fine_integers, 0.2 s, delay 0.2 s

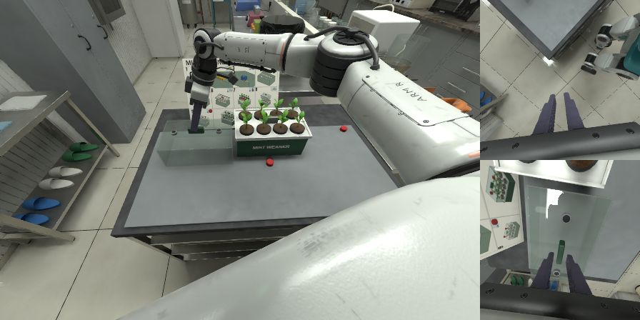R 632 -56 154, 11 32 -94, -94 34 0, 30. L 311 360 291, 0 0 -100, -84 -54 -1, 20. Base. Head -23 52. Camera 140 -29 528, 57 -24 -78, -39 -92 0
63175,-5645,15407,-16362,23235,2907,2975,31110,36010,29066,-27557,14980,-39,1969,0,0,0,-3956,8993

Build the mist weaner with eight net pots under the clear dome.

63190,-5593,13298,-16365,23230,2914,1375,31095,36037,29055,-27558,14977,-40,1969,-1,1,3,-3937,8993
